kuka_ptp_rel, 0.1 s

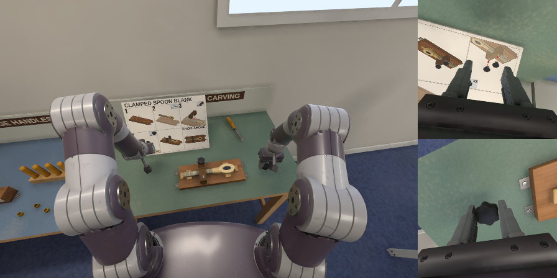R joints 13 20 42 88 -1 30 -11, 431 -273 77, 1 -1 -100, 1 100 -1, 37. L joints 15 25 24 116 -1 -22 1, 497 303 121, 59 15 -79, -25 97 -1, 50. Torso joints 723. Base. Head 0 50. Camera 20 0 774, 64 0 -77, 0 -100 0

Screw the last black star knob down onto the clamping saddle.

R: PTP_REL {A1 -2.42, A2 -1.93, A3 0.05, A4 1.64, A5 0.26, A6 0.08, A7 -4.30}
R: GRIP(26.8)
